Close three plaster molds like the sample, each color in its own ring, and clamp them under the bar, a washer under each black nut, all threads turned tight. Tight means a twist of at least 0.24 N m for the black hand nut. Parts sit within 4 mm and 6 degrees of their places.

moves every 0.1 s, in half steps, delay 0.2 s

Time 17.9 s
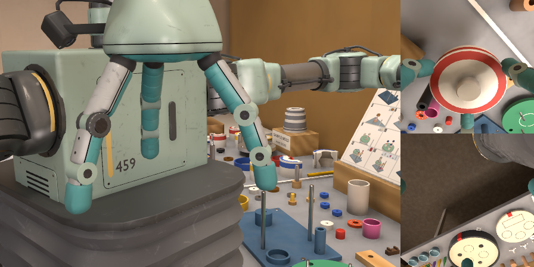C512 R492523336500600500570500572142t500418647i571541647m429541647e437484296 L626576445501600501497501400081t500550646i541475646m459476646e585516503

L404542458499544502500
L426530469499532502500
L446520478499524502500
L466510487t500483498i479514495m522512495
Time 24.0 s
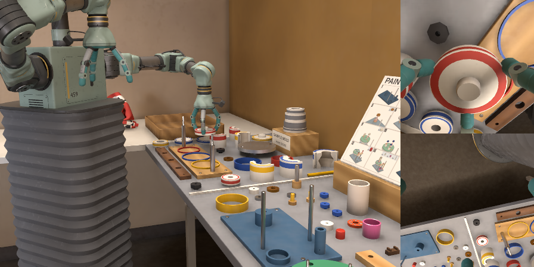C512 R428523568500600500547500589142t500418647i571541647m429541647e386484514 L505588694500600500486500401081t500550646i542476646m459476646e470520754

hold
hold
hold
hold
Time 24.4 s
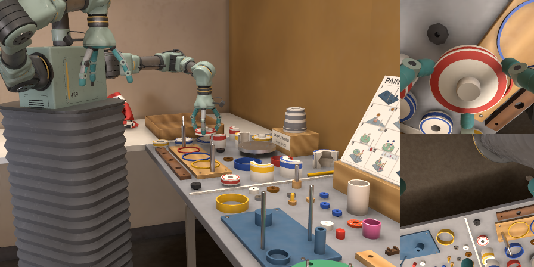C512 R428523568500600500547500589142t500418647i571541647m429541647e387484514 L505588694500600500486500401081t500550646i542476646m459476646e470520754

hold
L489500499
R496498500 L477502501500502500500
L456510502500506500500
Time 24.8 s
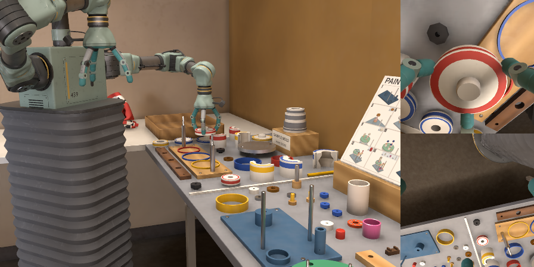C512 R428523568500600500546500589142t500418647i571541647m429541647e387484514 L505588694500600500486500401081t500550646i542476646m459476646e470520754

L439516499500508500500
L423524500500510500500
L414530500500512500500
L423532500500512500500
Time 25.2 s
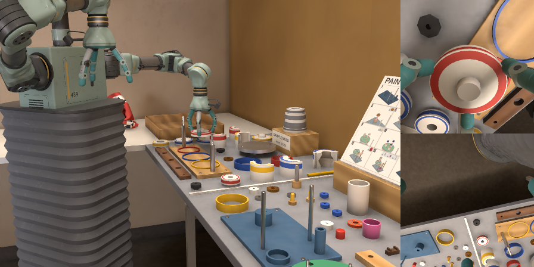C512 R428523568500600500547500589142t500418647i571541647m429541647e387484514 L499590694500600500483500401081t500550646i542476646m459476646e468520756

L439528499
L462522500
L478516499
hold
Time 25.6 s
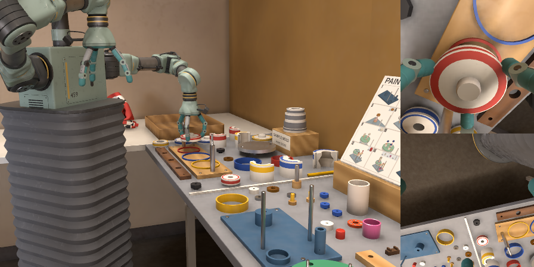C512 R427523568500600500547500589142t500418647i571541647m429541647e387484514 L489595694500600500478500402081t500550646i542476646m459476646e465522758

L494506499
hold
hold
hold
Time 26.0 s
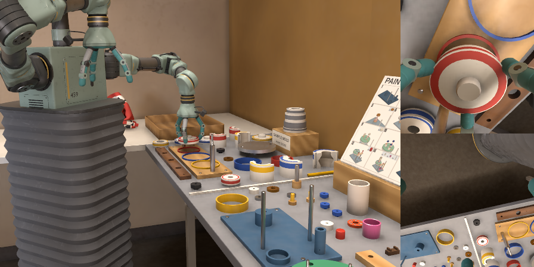C512 R428523568500600500547500589142t500418647i571541647m429541647e387484514 L487597694500600500478500403081t500550646i542476646m459476646e465522759

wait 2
L498506499
L498516499
L496526498
L496532498
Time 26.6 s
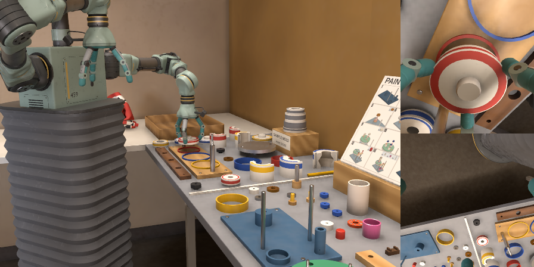C512 R428523568500600500546500589142t500418647i571541647m429541647e387484514 L487598694500600500478500403081t500550646i542476646m459476646e465522759

L496530498
L498528499
L498522499
L498518499
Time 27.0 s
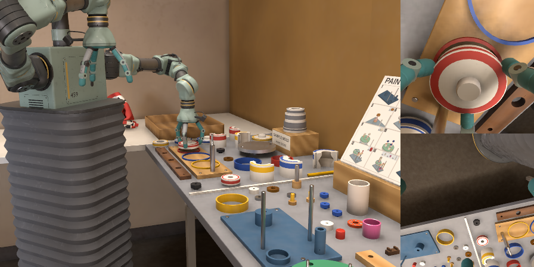C512 R428523568500600500547500589142t500418647i571541647m429541647e387484514 L487603694499600500478500403081t500550646i542476646m459476646e466524758

L497512501
L497508501
hold
hold
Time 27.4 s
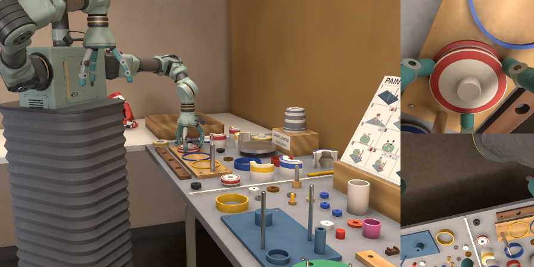C512 R428523568500600500547500589142t500418647i571541647m429541647e387484514 L487606694499600500478500403081t500550646i542476646m459476646e467525757

hold
Lt500487499i483510497m516510497
Lt500496500i494503500m506503500
Lt500501500i501500500m499500500
L496496498t500502500i502499500m498499500
Lt500503500i503499500m497498500
L498494499t500504500i503498500m497498500
L498490499t500507500i508496500m492495500
L498484499t500505500i506496500m493496500
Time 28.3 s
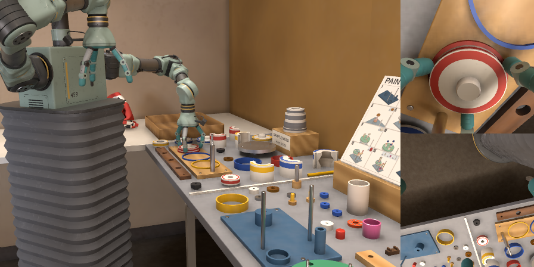C512 R428523568500600500547500589142t500418647i571541647m429541647e387484514 L487607694500600500478500403087t500553647i544474647m457475647e467525757

L498472499i504498500
L497460501
L497450501
L496446500
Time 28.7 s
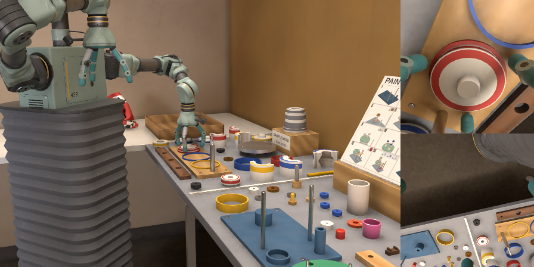C512 R428523568500600500547500589142t500418647i571541647m429541647e387484514 L487605694500600500478500403101t500559647i550471647m450471647e466524757

L496452498
L496462498
L498476499
hold
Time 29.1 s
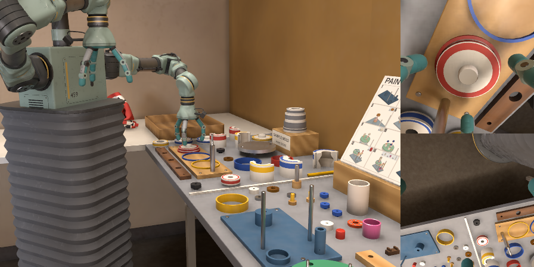C512 R428523568500600500547500589142t500418647i571541647m429541647e387484514 L487598694500600500478500403102t500559647i551471647m449471647e465523759

hold
hold
hold
hold
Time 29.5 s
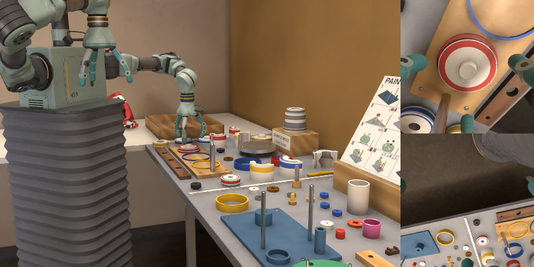C512 R428523568500600500547500589142t500418647i571541647m429541647e387484514 L487595694500600500478500403102t500559647i551471647m449471647e465522759

hold
L497498501
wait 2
L497478501t500489500i493504500m507504500
L499456502t500485500i490506500m510506500
L503424504501498498500t500488500i490506500m510506500
L506400506501492498500i490506500m510506500
L516386513500484500500t500491500i490506500m510506500
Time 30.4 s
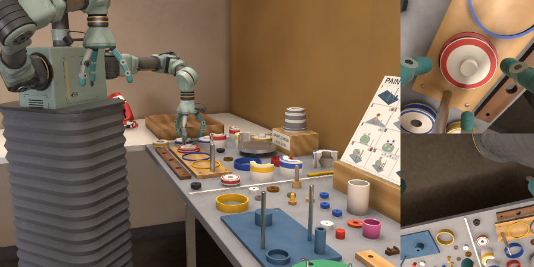C512 R428523568500600500547500589142t500418647i571541647m429541647e387484514 L487593694500600500478500403083t500548647i544475647m456475647e464522759

L524384522500474500500t500489500i489506500m510506500
L535400532500464500500t500488500i489506500m511506500
L543420539500456500500t500488500i490506500m511506500
L553450549500446500500t500495499i494503499m506503499
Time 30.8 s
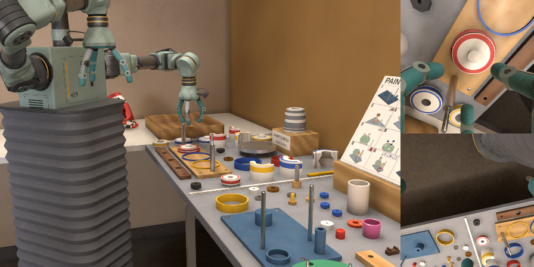C512 R428523568500600500547500589142t500418647i571541647m429541647e387484514 L490577696500600500486500401058t500537647i532482647m468481647e463519761

L567476558500436500500t500497500i497501500m502502500
L579506569500424500500t500496499i495503498m505503498
L590530577500414500500t500490497i488507495m512507495
L593552581501410498500t500498499i497502499m503501499
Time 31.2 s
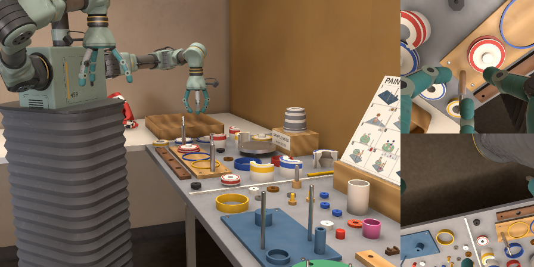C512 R428523568500600500547500589142t500418647i571541647m429541647e387484514 L498569703500600500513500401041t500529646i524486646m475486646e461517762

L589570579501414498500t500495498i493504498m507504498
L575578567501426498500t500504502i506497503m494497503
L558582553501442498500
L538574536501462498500
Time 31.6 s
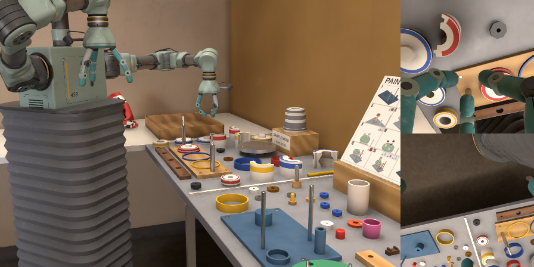C512 R428523568500600500547500589142t500418647i571541647m429541647e387484514 L512577715500600499555500416025t500522644i517490644m483490644e460519763

L523564521501476498500
L510550510
L504538505
L499524502
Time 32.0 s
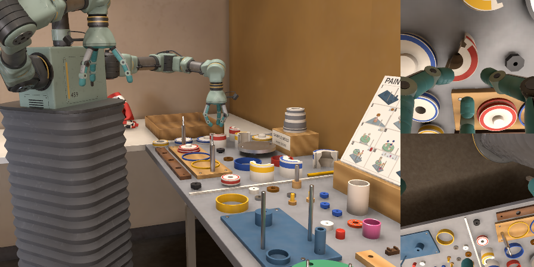C512 R428523568500600500547500589142t500418647i571541647m429541647e387484514 L519588721500600500571500430036t500526646i523487646m477487646e461521762

L499512502501498498500
hold
hold
L496498498500500500500
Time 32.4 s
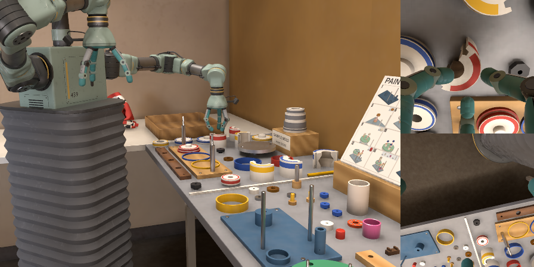C512 R428523568500600500547500589142t500418647i571541647m429541647e387484514 L519593721500600500573500431037t500526647i523487646m477487646e462522761

L496496498
Lt500503500i503498500m498498500
L491498491500502500500
L488504484500504500500
L487518482
L490530488
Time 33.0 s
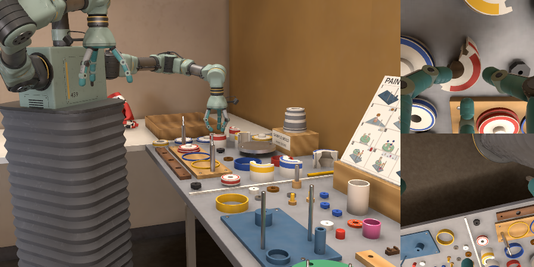C512 R428523568500600500547500589142t500418647i571541647m429541647e387484514 L519593721500600500573500431041t500529647i525486646m475485647e462522761

L494536494
L496536498
L498528499
L498520499
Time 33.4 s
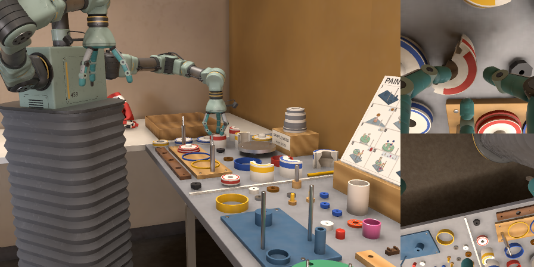C512 R428523568500600500547500589142t500418647i571541647m429541647e387484514 L518597719500600500572500430043t500529647i526485647m475485647e463522760

hold
hold
hold
hold
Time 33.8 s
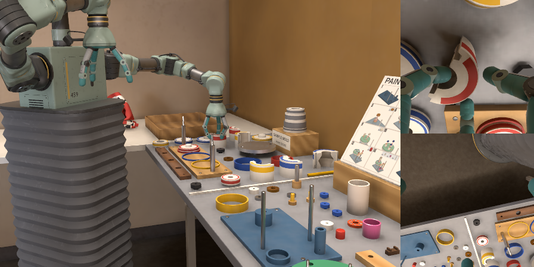C512 R428523568500600500546500589142t500418647i571541647m429541647e387484514 L518601719500600500571500430043t500529647i526485647m475485647e463523760

Lt500496500i497502500m503502500
Lt500495500i496502500m504503500
Lt500495500i496502500
Lt500495500i496502500m504503500
Lt500495500i496502500m504502500
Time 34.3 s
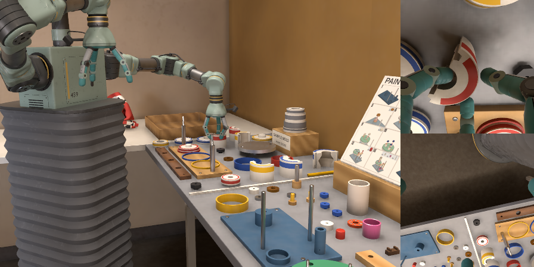C512 R428523568500600500547500589142t500418647i571541647m429541647e387484514 L518601719500600500572500430036t500525647i523487647m478487647e463523760

Lt500495500i496502500m504502500
Lt500500499i496503500m504502500
Lt500501500i500501500m504503500
Lt500497499i497502499m503502499
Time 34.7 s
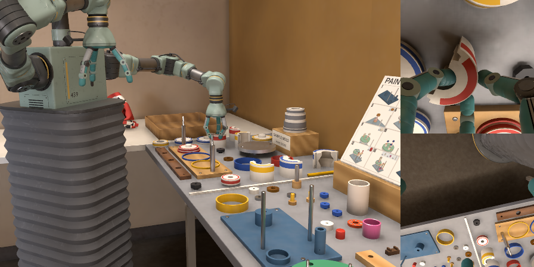C512 R428523568500600500547500589142t500418647i571541647m429541647e387484514 L518601719500600500571500430027t500521647i519489647m482489647e463523760

Lt500492498i492505496m508504496
Lt500489496i487507494m512506494
Lt500492497i489506495m509505495
hold
Lm509504496
Lt500493497i489507495
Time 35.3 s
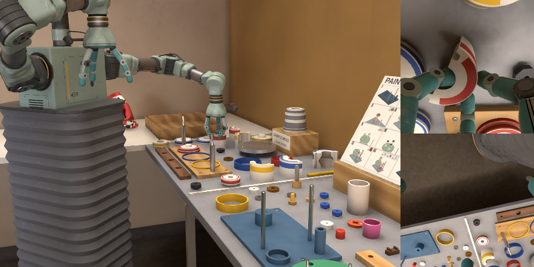C512 R428523568500600500546500589142t500418647i571541647m429541647e387484514 L518601719500600500571500430023t500518646i518489646m484492646e463523760

Li488507494
Lt500492497m510503496
hold
Lm510503495
Li487508494m511504495
L496486498t500492496
L495476497500498500500i487508493
L494460494500490500500t500491496i486508493m512504495
L490448493500480500500
L485438485500462500500m512504494
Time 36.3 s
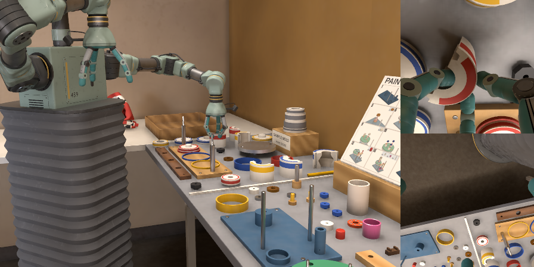C512 R428523568500600500547500589142t500418647i571541647m429541647e387484514 L518600719500600500572500430022t500518646i518489647m484491646e463523760

L477436479500446500500
L469442472500428500500i486509493m513504494
L466450466500414500500
L461460463500404500500
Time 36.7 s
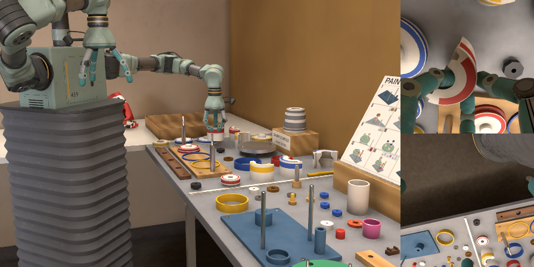C512 R428523568500600500547500589142t500418647i571541647m429541647e387484514 L516592717500600500584500445022t500518646i518489647m484491646e462522761

L460466461500396500500
L458474460500392500500
L459480458500390500500
L457484457500388500500t500491496m512503495
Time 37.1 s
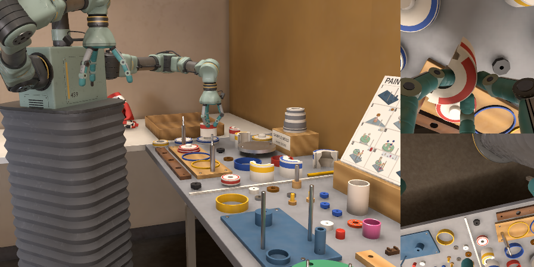C512 R428523568500600500547500589142t500418647i571541647m429541647e387484514 L511586712500600500600500490022t500518646i519489647m485491646e461521762

L457486457500386500500
L455488456500386500500
L457488457500386500500
L458490460499392502500
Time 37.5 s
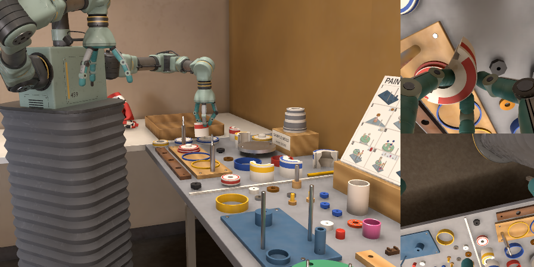C512 R428523568500600500547500589142t500418647i571541647m429541647e387484514 L505584706501600500589500546022t500518646i519489647m485491646e462521761

L461490463499400502500i485508492
L467490469499414502500
L471490473500428500500e514498491
L477492479500446500500e512498490
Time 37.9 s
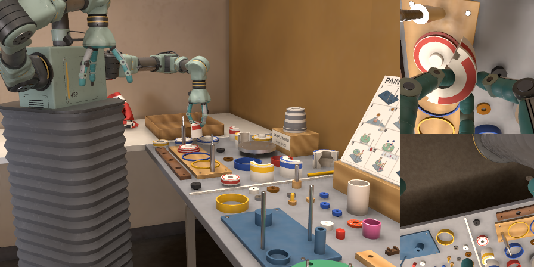C512 R428523568500600500547500589142t500418647i571541647m429541647e387484514 L499583700500600500553500585022t500518646i519489647m485491646e463522760

L483494484500460500500e511496492
L490494490
hold
hold
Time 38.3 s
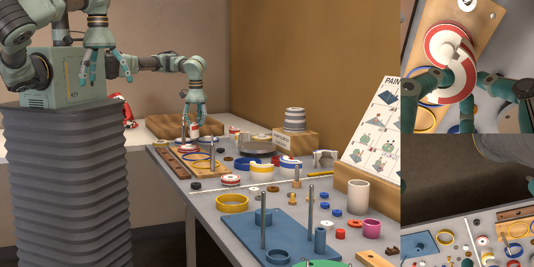C512 R428523568500600500546500589142t500418647i571541647m429541647e387484514 L496582697500600500526500597022t500517646i519489647m485491646e464521759

hold
hold
L496508498498498504500
L496518498498496508500
L496532500
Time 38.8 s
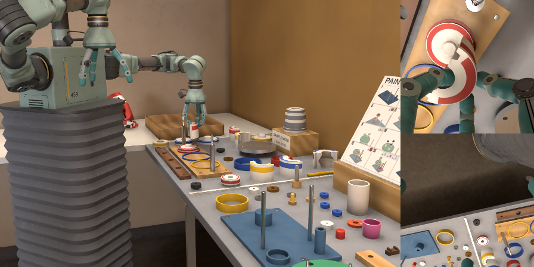C512 R428523568500600500547500589142t500418647i571541647m429541647e387484514 L496582696500600500523500597022t500517646i519489647m485491646e464521759

L496540500499496506500i484508492m512502495
L496542500
L496540500
L496530498
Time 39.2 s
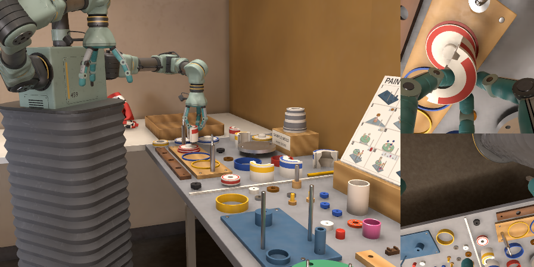C512 R428523568500600500546500589142t500418647i571541647m429541647e387484514 L496587696496600499521502598022t500517646i519489647m485490646e465522759

L496520498
L496510498
L494502499
L492500498
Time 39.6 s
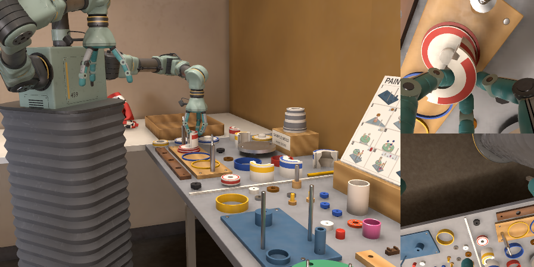C512 R428523568500600500546500589142t500418647i571541647m429541647e387484514 L496592696496600499520502598022t500517646i519489647m485490646e465524758

L492498498
hold
L494498499
hold
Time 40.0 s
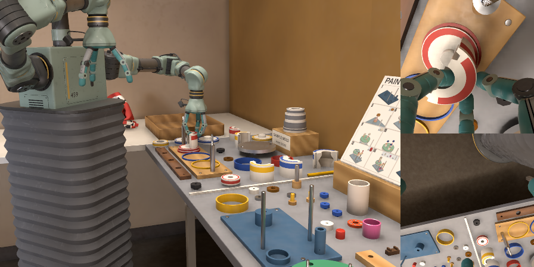C512 R428523568500600500547500589142t500418647i571541647m429541647e387484514 L495593696496600499520502598022t500517646i519489647m485490646e465524758

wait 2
Lt501494498i487506494m508502497
Lt500498499i496502498m503501499
L498496499t500501500i501500500m499500500
Lt500502500i502499500m498499500
L498494499t500503500i502499500m498498500
Lt500503500i502499500m497498500
L496490498i502499500
L496486498t500503500i501500500m498499500
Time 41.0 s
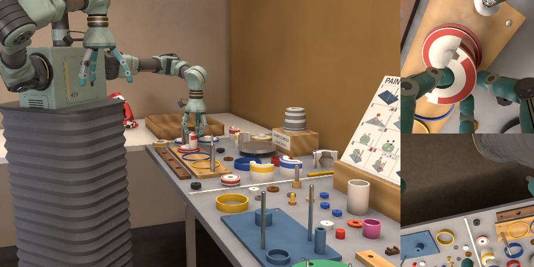C512 R428523568500600500547500589142t500418647i571541647m429541647e387484514 L495593696496600499520502598027t500520646i521487647m483489646e465524759

L496474498m498499500
L497464501501500498500t500503500
L497454501500500496500i499501500
L497450501502500492500t500501501
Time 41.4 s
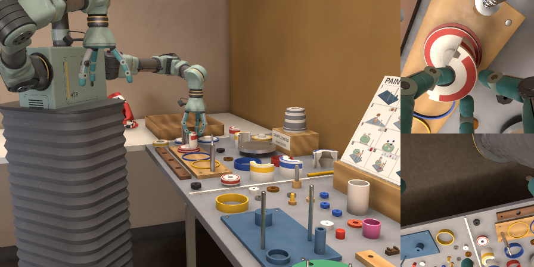C512 R428523568500600500547500589142t500418647i571541647m429541647e387484514 L495591696496600499520502598033t500523646i523487647m480488646e465523759

L496456498
L496466498503500495500m499500500
L496478498
hold
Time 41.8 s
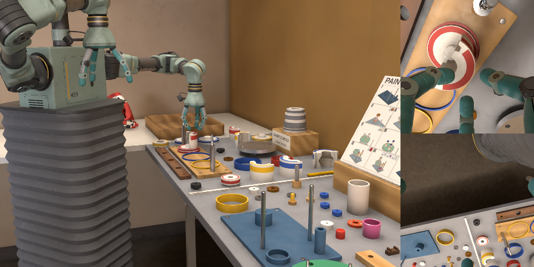C512 R428523568500600500547500589142t500418647i571541647m429541647e387484514 L495585696499600499520501598034t500525647i522487647m479487646e464522759

hold
hold
hold
L510498515500508500500t500504500i504498500m496498501
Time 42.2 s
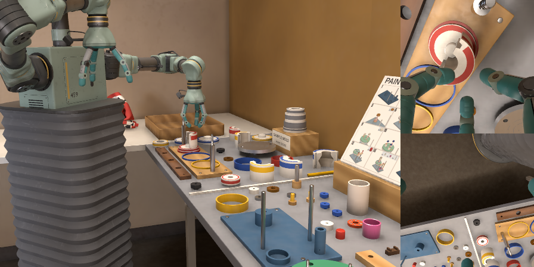C512 R428523568500600500547500589142t500418647i571541647m429541647e387484514 L495583696500600500520500598034t500525647i522488647m478487646e464522759

L523502533500516500500
L544506562500528500500m497499500
L560510587500538500500
L578512609501546498500
L588514624501554498500
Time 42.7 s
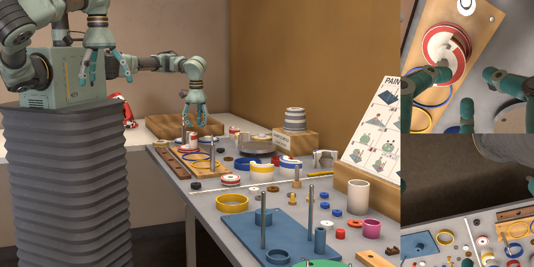C512 R428523568500600500547500589142t500418647i571541647m429541647e387484514 L497583699500600500526500596042t500529647i525486647m475485647e463521760

L595514632501558498500
L599514637501562498500
L600514639501562498500
L598514638501562498500
